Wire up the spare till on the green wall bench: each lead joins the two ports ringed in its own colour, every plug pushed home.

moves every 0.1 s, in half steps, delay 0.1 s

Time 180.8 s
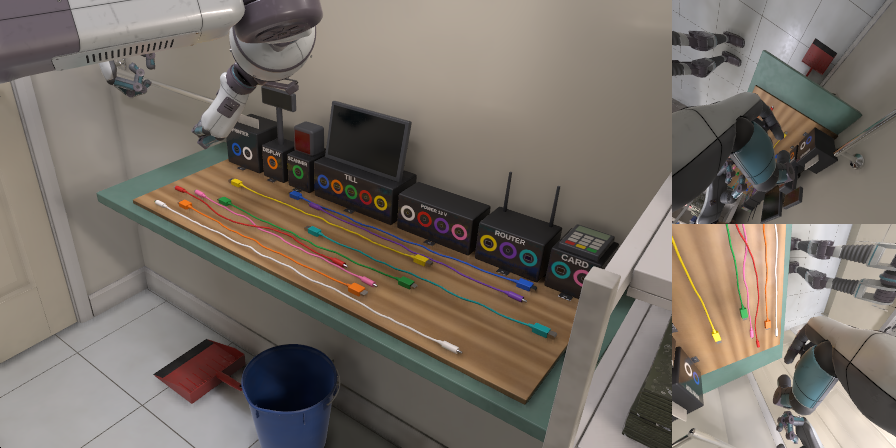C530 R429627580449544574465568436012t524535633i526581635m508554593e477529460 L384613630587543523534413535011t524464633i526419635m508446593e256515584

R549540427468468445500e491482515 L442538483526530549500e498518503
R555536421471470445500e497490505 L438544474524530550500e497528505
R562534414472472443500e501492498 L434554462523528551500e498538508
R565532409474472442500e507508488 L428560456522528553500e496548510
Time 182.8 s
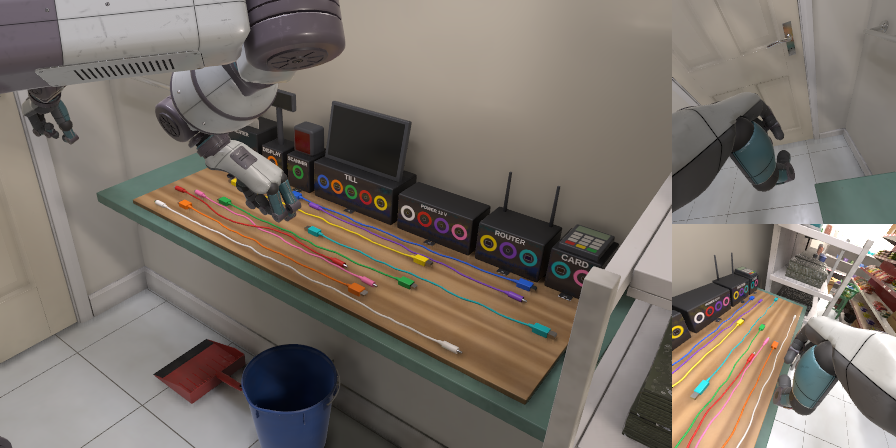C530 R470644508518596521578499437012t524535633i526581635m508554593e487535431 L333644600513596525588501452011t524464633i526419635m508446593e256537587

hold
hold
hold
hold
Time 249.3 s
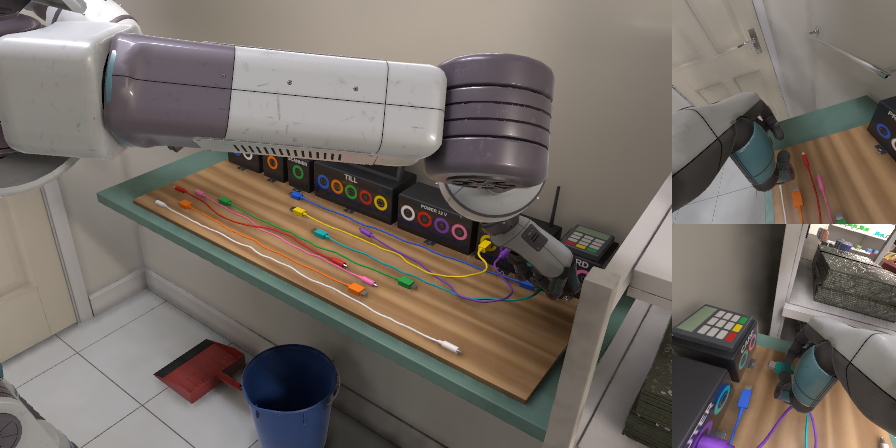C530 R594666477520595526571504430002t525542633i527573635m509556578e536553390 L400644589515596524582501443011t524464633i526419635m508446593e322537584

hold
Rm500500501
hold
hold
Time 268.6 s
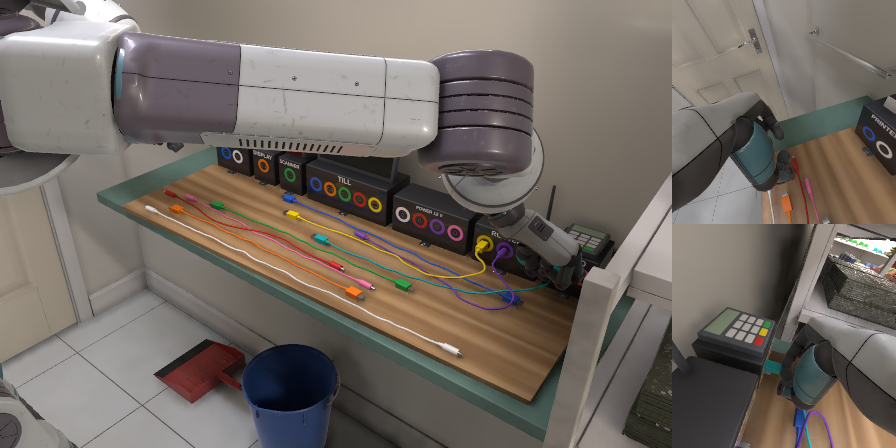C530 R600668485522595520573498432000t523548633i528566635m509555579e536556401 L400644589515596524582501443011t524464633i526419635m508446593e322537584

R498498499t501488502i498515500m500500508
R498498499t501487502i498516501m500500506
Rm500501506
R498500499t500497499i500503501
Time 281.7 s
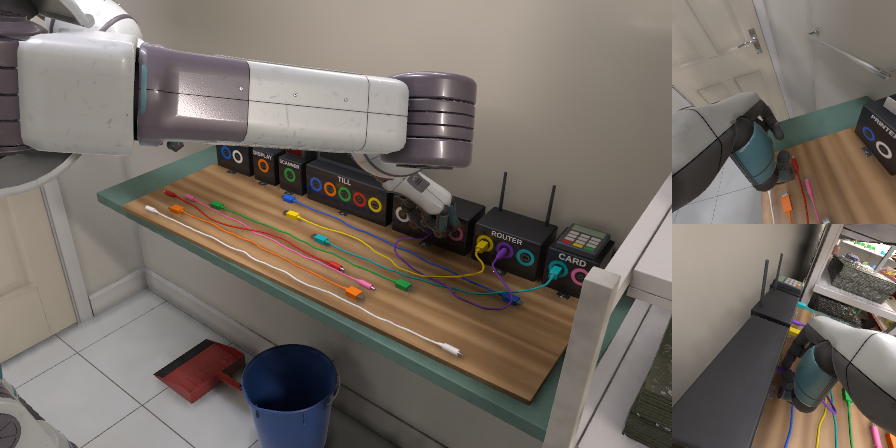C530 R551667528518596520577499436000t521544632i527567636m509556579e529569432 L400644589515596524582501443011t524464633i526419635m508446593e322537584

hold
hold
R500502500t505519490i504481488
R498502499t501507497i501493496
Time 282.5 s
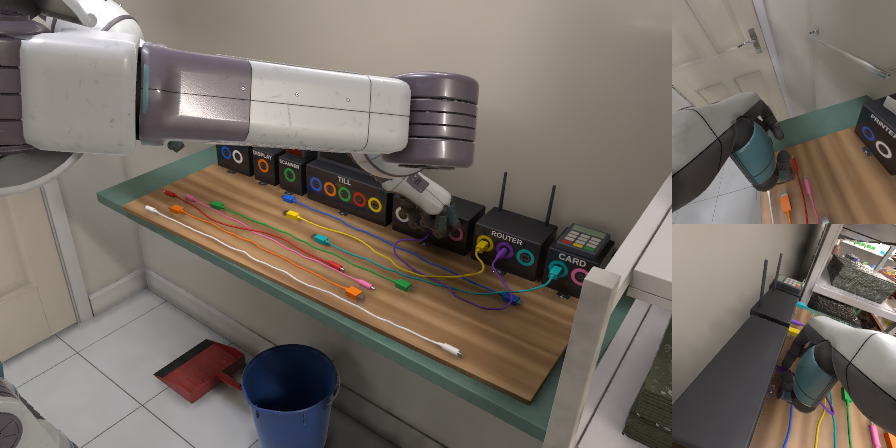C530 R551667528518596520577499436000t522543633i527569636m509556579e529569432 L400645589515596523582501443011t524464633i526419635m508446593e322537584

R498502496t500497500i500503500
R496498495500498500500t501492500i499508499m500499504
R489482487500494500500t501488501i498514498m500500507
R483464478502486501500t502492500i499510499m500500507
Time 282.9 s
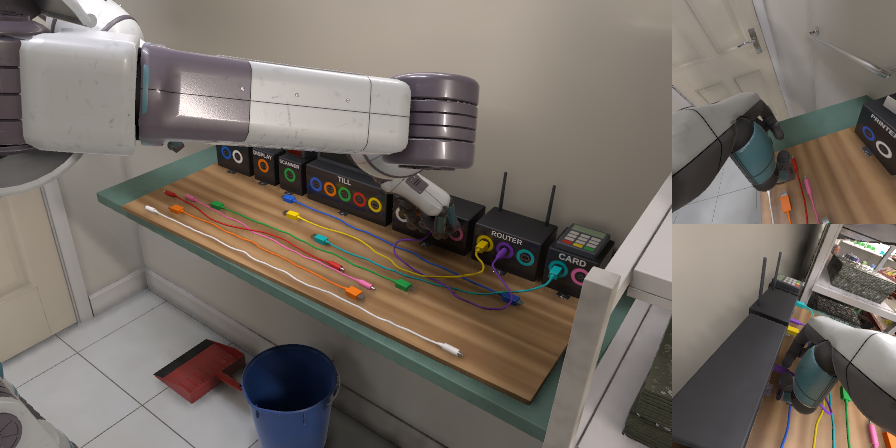C530 R550667527518596520578499437006t522538633i527574636m509555581e530568430 L400645589515596523582501443011t524464633i526419635m508446593e322537584

R478458470503474499500t501498500i499504500m500500508
R473466467503464499500t501503500m500500507
R463478475500460500500m500499506
R456484487500460500500
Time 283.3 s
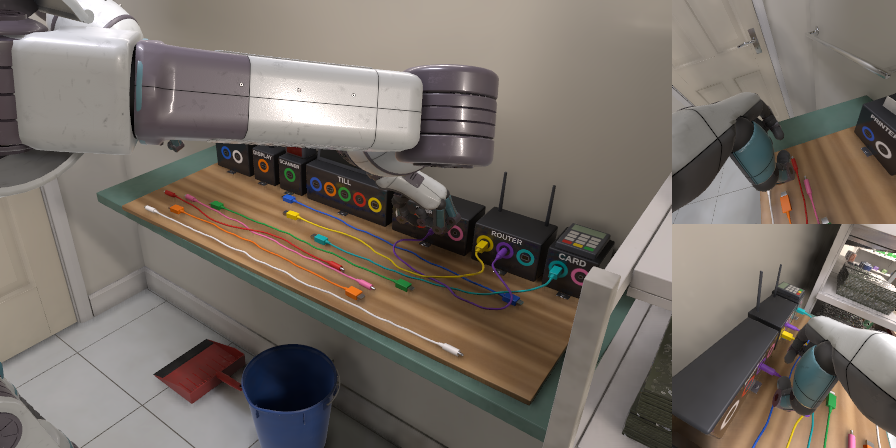C530 R545660521514596524589499453014t524534633i526581635m509555590e534562417 L400644589515596523582501443011t524464633i526419635m508446593e322537584

R448490501502460501500
R449496506502460501500t500501500
R449498511502460501500
R451498512502460501500
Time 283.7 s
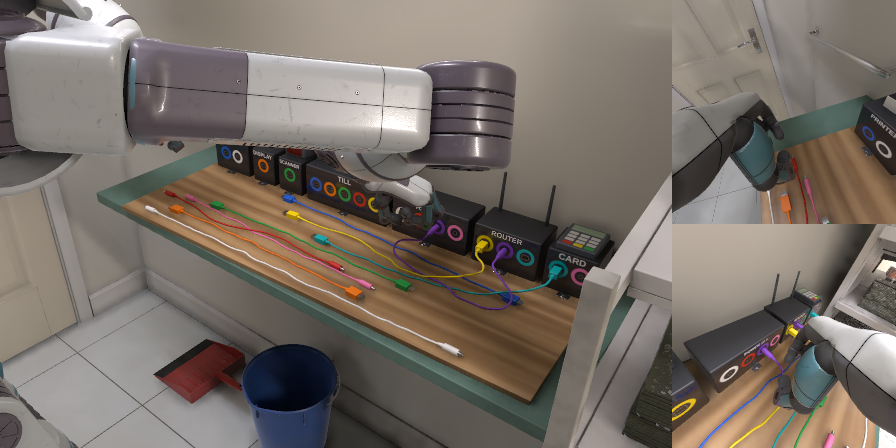C530 R535658522507596528598499480012t524536633i526581635m509554592e535560412 L400645589515596523582501443011t524464633i526419635m508446593e322537584

R449500514502458501500e504488482
R449500514503458502500e503486483
R451500515503460502500
R452500513503460502500
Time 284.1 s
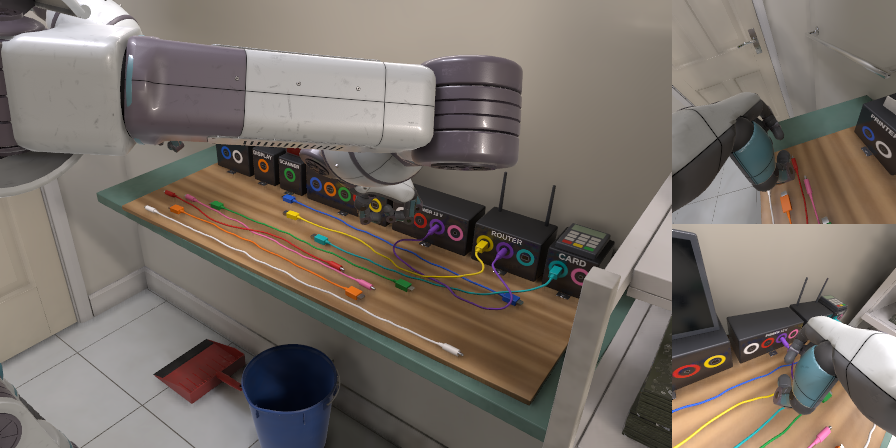C530 R524658525498595530600499509011t524536633i526581635m509554592e535558408 L400644589515596524582501443011t524464633i526419635m508446593e322537584

R451500515502460501500
R449502514501460503500
R451500515501460503500
R451502515502460504500
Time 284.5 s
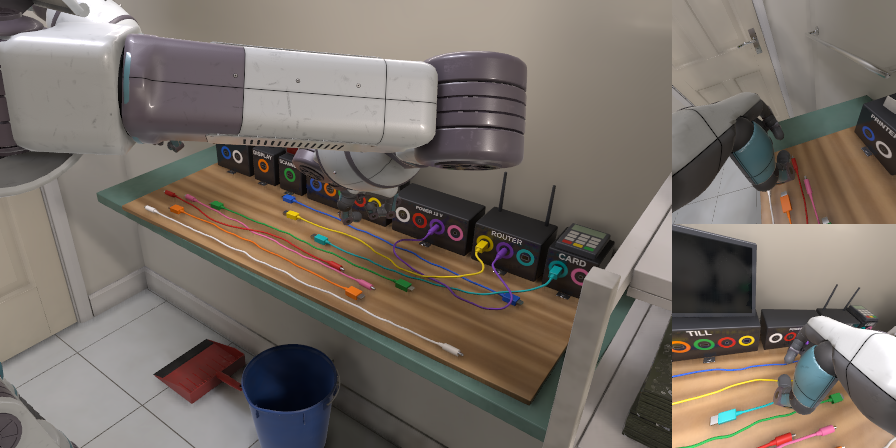C530 R513658528490595528593499537011t524536633i526581635m509554592e536557407 L400644589515596524582501443011t524464633i526419635m508446593e322537584

R451508515503458502500
R455516512503460502500e500494500
R469528509501462503500e499500502
R481532507501466503500e499512495
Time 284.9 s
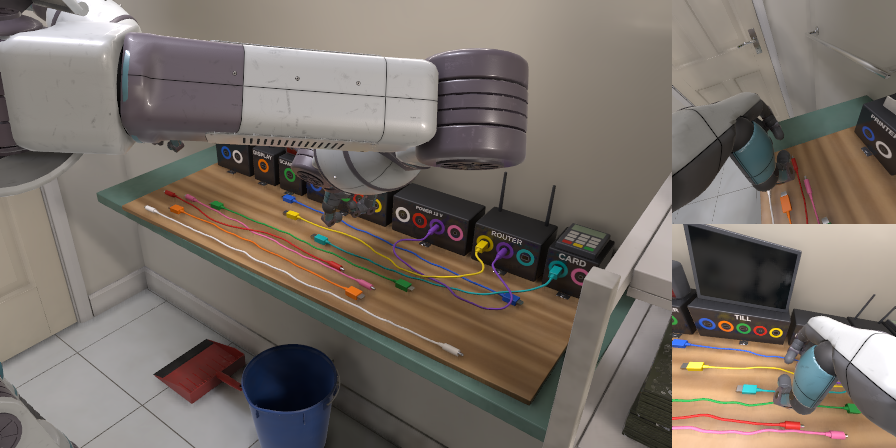C530 R503660530481595526579499561011t524536633i526581635m509554592e536556407 L400644589515596524582501443011t524464633i526419635m508446593e322537584

R492528502501478503500e499518490
hold
hold
hold
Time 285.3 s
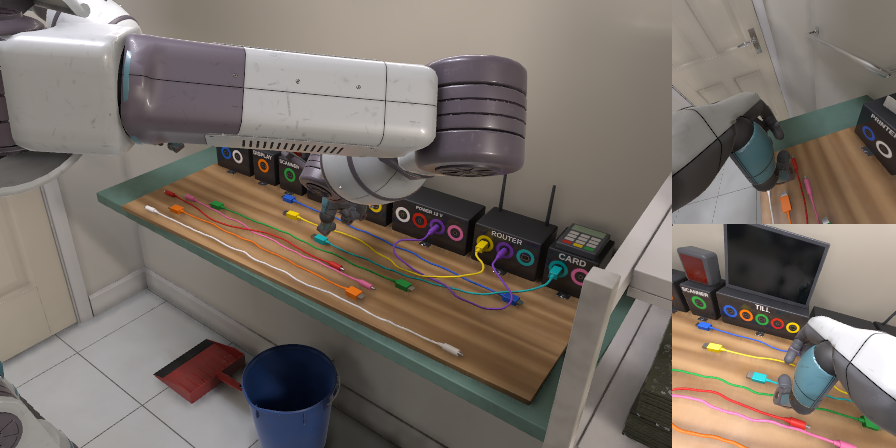C530 R501664531477595523570500571011t524536633i526581635m509554592e535558406 L400644589515596524582501443011t524464633i526419635m508446593e322537584

R488524512495498504500
R477546523490498508500
R468560530488498509500
R472556527490498508500
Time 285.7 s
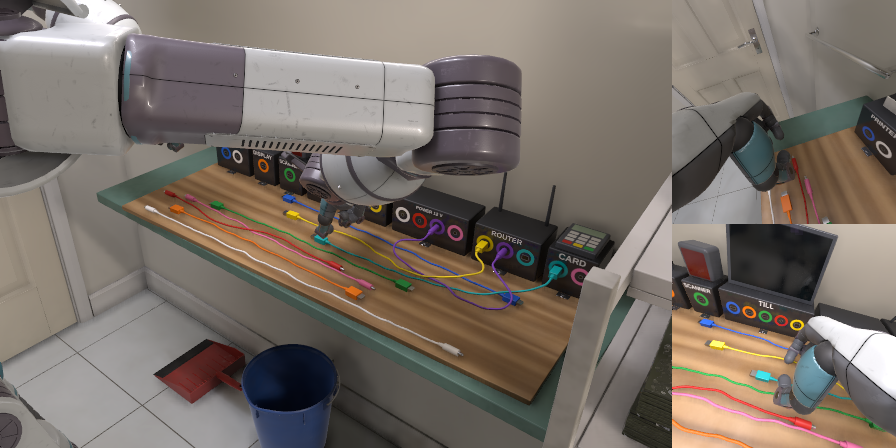C530 R498670533473594519569505572011t524536633i526581635m509554592e534561414 L400644588515596524582501443011t524464633i526419635m508446593e322537584

R480546518494498506500e491518546
R488534509
R493518503
R498508499
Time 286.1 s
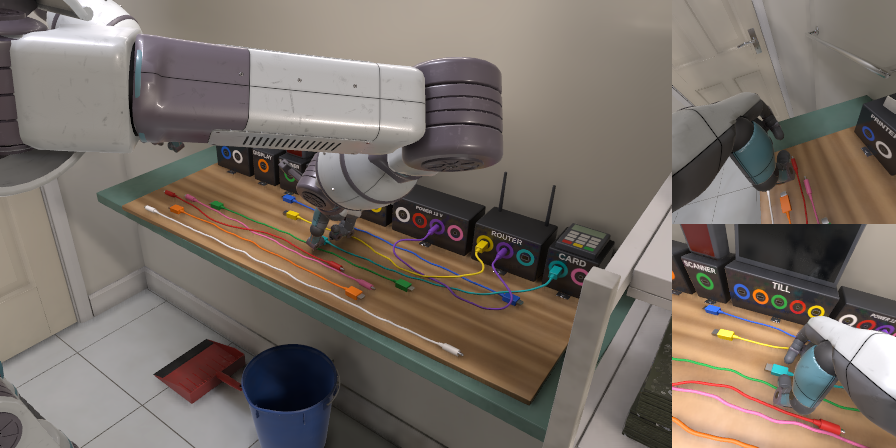C530 R494678537470594515568510572011t524536633i526580634m509554592e533564420 L400645589515596523582501443011t524464633i526419635m508446593e322537584

R498508499
hold
Rt500501500i500500502
Rt500504500i500497502
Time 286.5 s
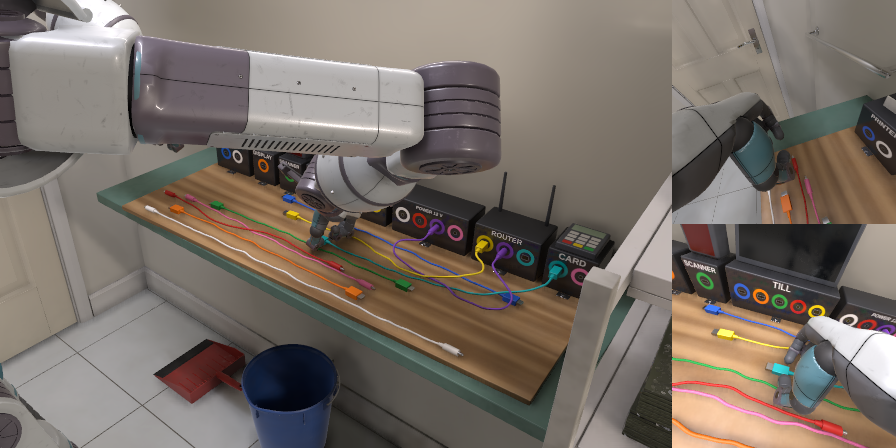C530 R494678537471594516568509572011t524536633i526580634m509554592e533564420 L400645589515596523582501443011t524464633i526419635m508446593e322537584

hold
Ri500496501
Rt500503500i500496501
Ri500496501
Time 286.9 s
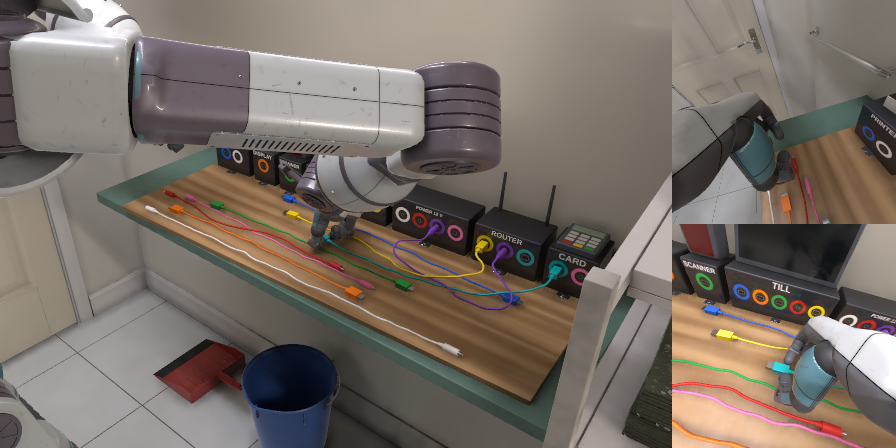C530 R495678537471594516569509572006t524540633i526578635m509554592e533564420 L400645589515596523582501443011t524464633i526419635m508446593e322537584

Rt500503500i500496501
Rt500503500i500495500
Rt500499500i500498500
Rt501506496i501493496m500500499
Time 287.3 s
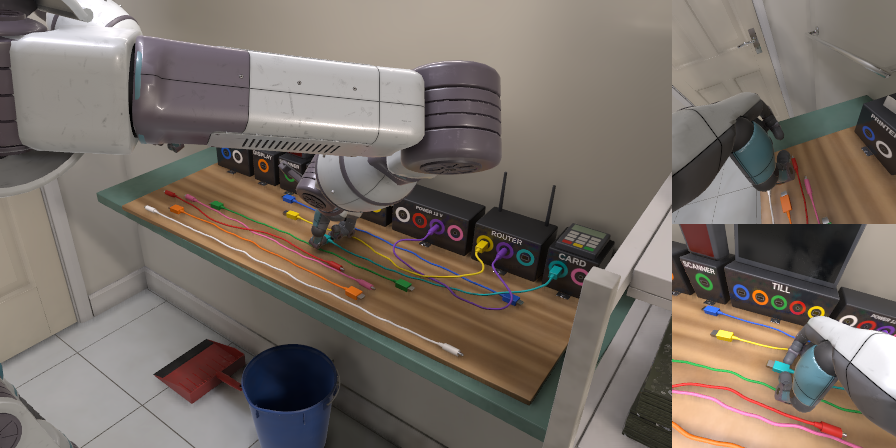C530 R495678537471594516568509572003t524542634i526576635m509554592e533564420 L400645589515596523582501443011t524464633i526419635m508446593e322537584

Rt502514492i503486492m500500496
Rt503521489i504481490
Rt503518491m500500496
Rm500500496
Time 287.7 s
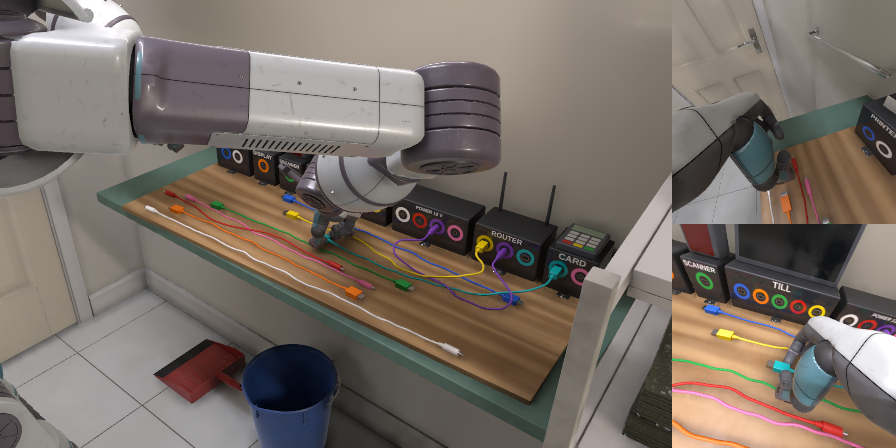C530 R495678537471594516569509572001t524544632i528575634m509554589e533564419 L400645589515596524582501443011t524464633i526419635m508446593e322537584

Ri502481490m500500496
Rt502518491m500500496
Rm500500496
hold
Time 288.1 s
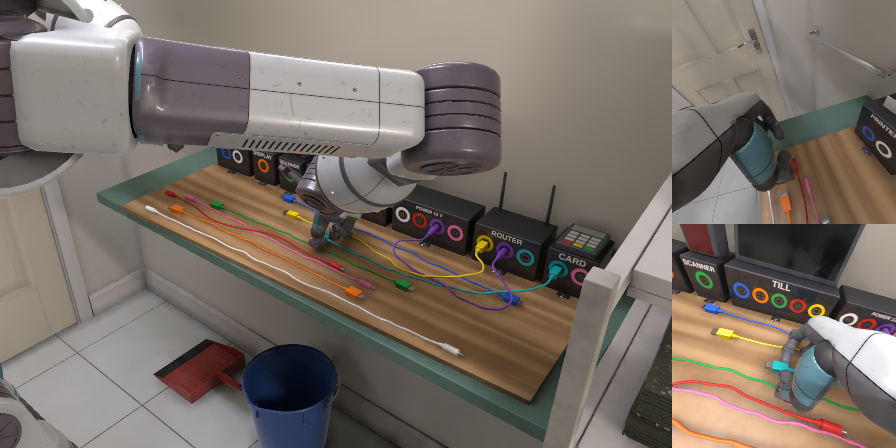C530 R494679537470594515568510572000t525544632i536573634m509554584e533564420 L400644589515596524582501443011t524464633i526419635m508446593e322537584

Rt503519490m500500496
R500502500
R500486500
R500464500500502500500t505519490i494482489m500501498
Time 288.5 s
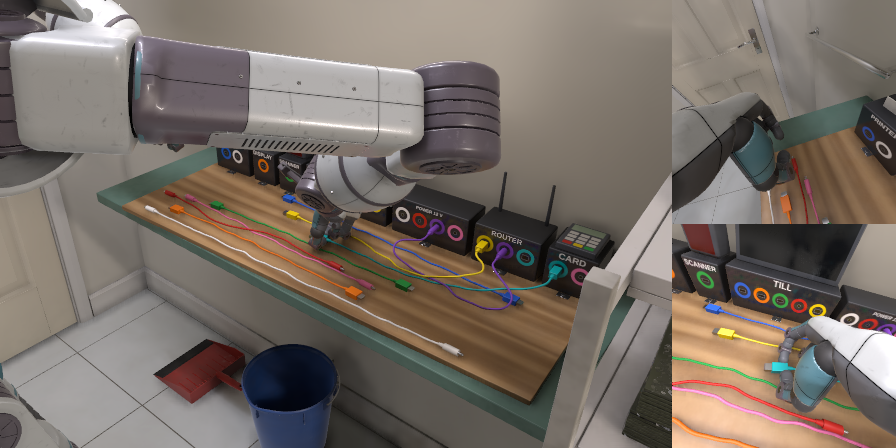C530 R494678537470594515568510572000t523544632i537573635m509554580e533564420 L400644589515596524582501443011t524464633i526419635m508446593e322537584

R501434498500512500500t506518490i494483489
R503416495498522499500t506514493i495486492e507458485
R520420482498530499500t505510495i500490494m500501498e508460475
R545434469499536502500m500501499e509468459
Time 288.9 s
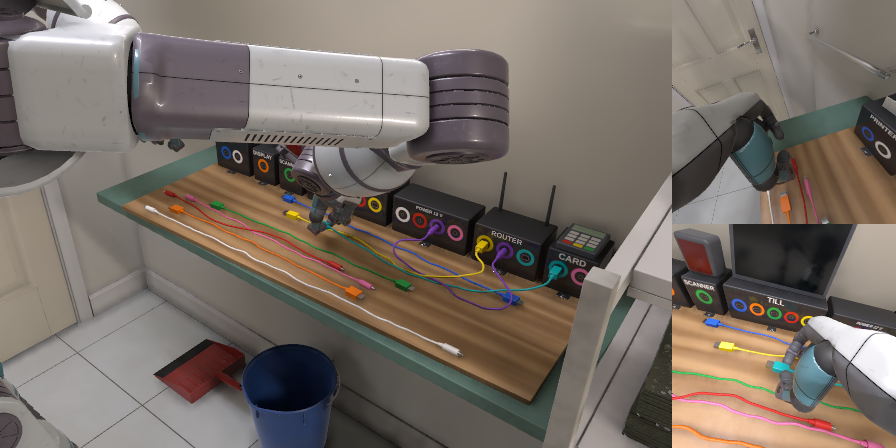C530 R495665536472594518575510565001t526543633i528574635m509555578e535556416 L400644589515596524582501443011t524464633i526419635m508446593e322537584

R568466455499540502500t502513493i501488493e509486447
R578488449499540502500t503516492i502486492m500500501e506494445
R583504445497538501500t503518491i502484491e505502447
R583504445497538501500t503520489i503482490e502502450
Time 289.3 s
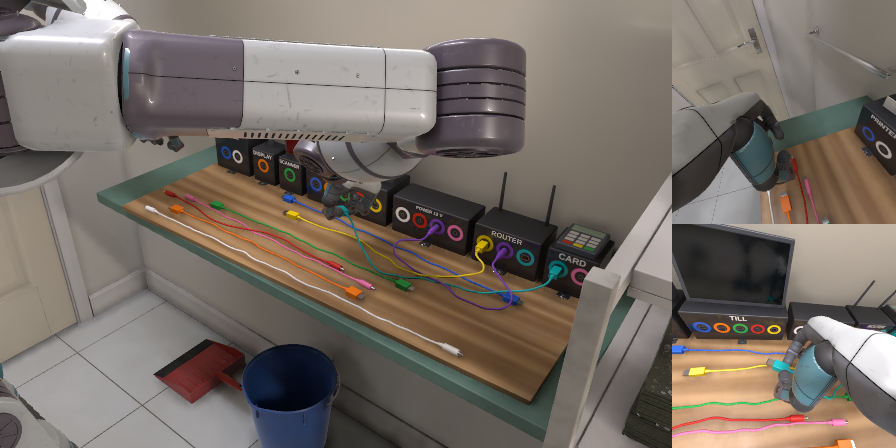C530 R508658527477594525590511542002t526543633i528574635m509556578e536554404 L400644589515596524582501443011t524464633i526419635m508446593e322537584

R581506444498538499500t503516492i502485492e501502452
R582502447500540500500i503486493e501498456
R583504445500540500500t503517491i501484491
R583506445498540499500t502514493i501487493
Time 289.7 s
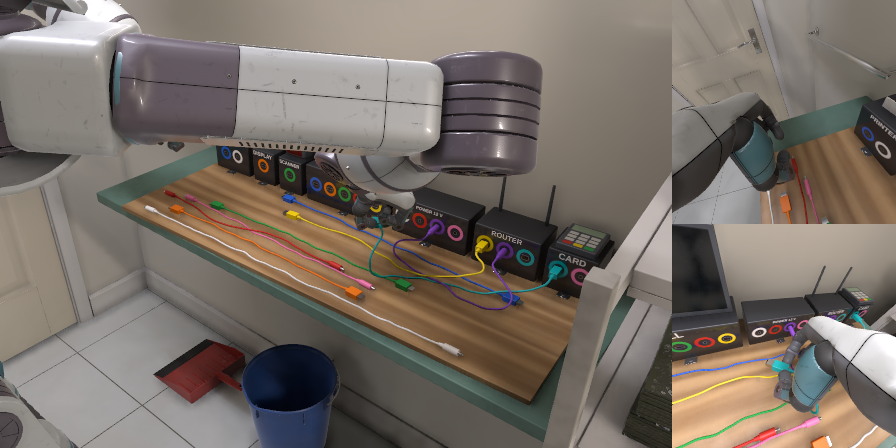C530 R526659516483594530598512516002t526543633i528574635m509556578e536555395 L400644589516596524582501443011t524464633i526419635m508446593e322537584

R582504447498538499500t502511495i501490495
R580504446499538502500t502509496i502492497
R581506444499540502500e499498471
R580504446500540500500t502508496i501493497e499496478
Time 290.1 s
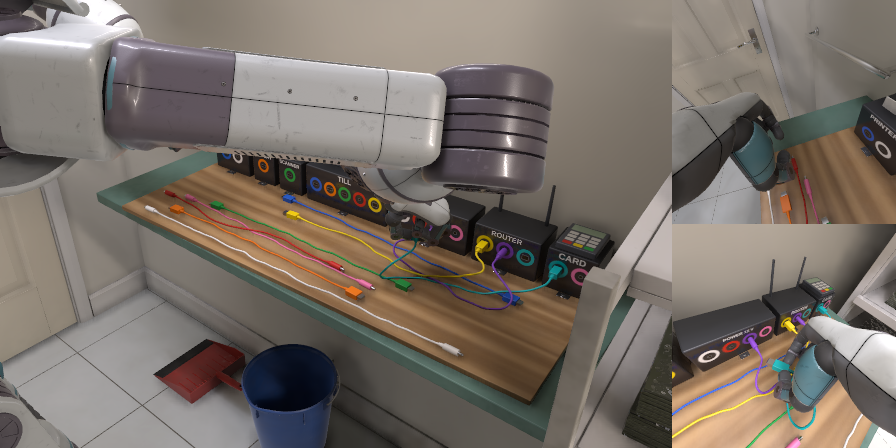C530 R543660505491594533598513488002t526543633i527574635m509556578e536555387 L400644589515596524582501443011t524464633i526419635m508446593e322537584

R582504447498538499500t502509496i501491496
R581504448498538499500t501509496
R581504448500540500500t501508496i501492496
R581506448500540500500t501509496
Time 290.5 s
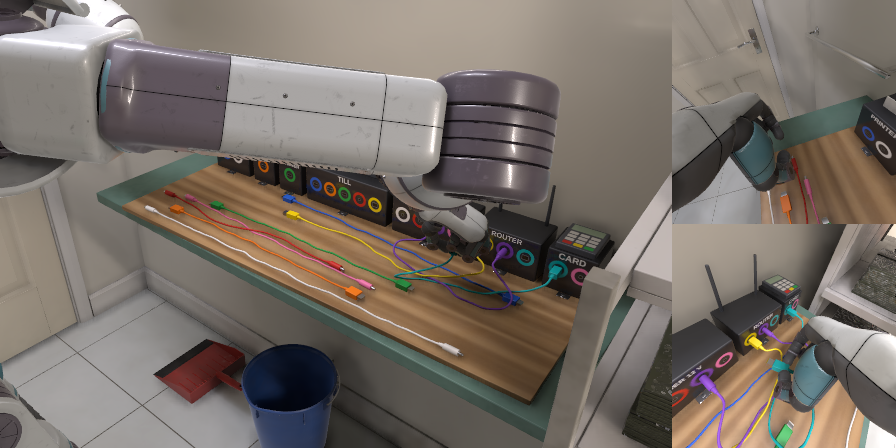C530 R560660494500594534592514462002t526543633i527574635m509556578e535555383 L400644589515596524582501443011t524464633i526419635m508446593e322537584

R580508453500536500500t502511495i502489495e498500499
R576512467498534499500t502514493i502488493
R561522488498530499500t502511495i502490495
R542532507500526500500t502513493i502488493
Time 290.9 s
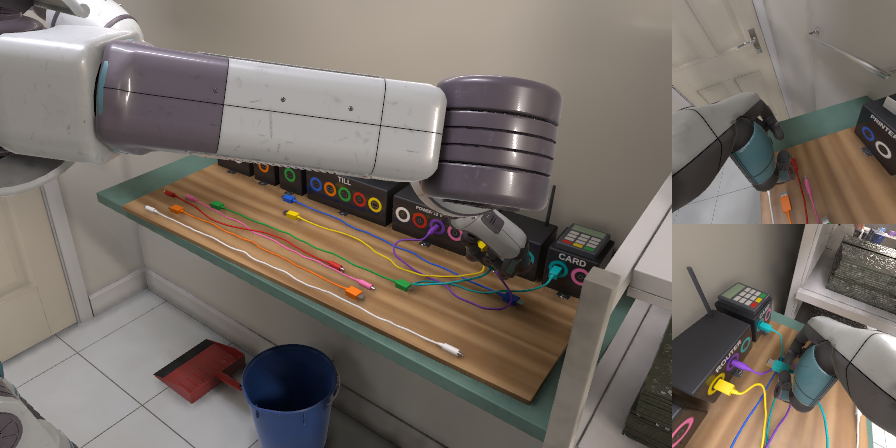C530 R576662486508594533579514440002t526543633i527574635m509556578e535556385 L400644589516596524582501443011t524464633i526419635m508446593e322537584

R524524515500516500500t502516492i503486492
Rt502518491i503484491
hold
R498500496t502514493i503488494m500500499
